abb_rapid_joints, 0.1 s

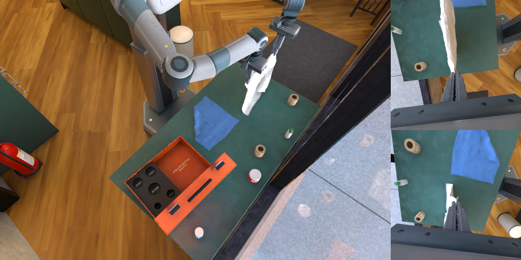R joints 73 21 -87 97 -104 83 -14, 581 -16 235, -1 11 -99, -100 0 1, 2. L joints 78 46 -93 104 82 -76 -32, 584 233 234, 0 -10 -99, -100 1 0, 2. Torso joints 928. Base. Camera 880 -758 1103, -32 38 -87, 77 63 -1
T_ROB_R: MoveAbsJ [73.4,21.1,-86.6,97.5,-104.1,83.4,-13.9], vmax, fine, tool0;
T_ROB_R: g_MoveTo 2.1;
T_ROB_L: MoveAbsJ [77.6,46.3,-92.7,104.5,81.7,-76.0,-31.7], vmax, fine, tool0;
T_ROB_L: g_MoveTo 2.4;
Set_torso [928.4];
Set_base [0.0,0.0,0.0];

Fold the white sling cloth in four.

T_ROB_R: MoveAbsJ [77.3,18.8,-84.4,88.2,-100.0,85.2,-21.1], vmax, fine, tool0;
T_ROB_R: g_MoveTo 0.0;
T_ROB_L: MoveAbsJ [81.2,42.2,-90.4,94.7,86.5,-79.6,-38.3], vmax, fine, tool0;
T_ROB_L: g_MoveTo 4.7;
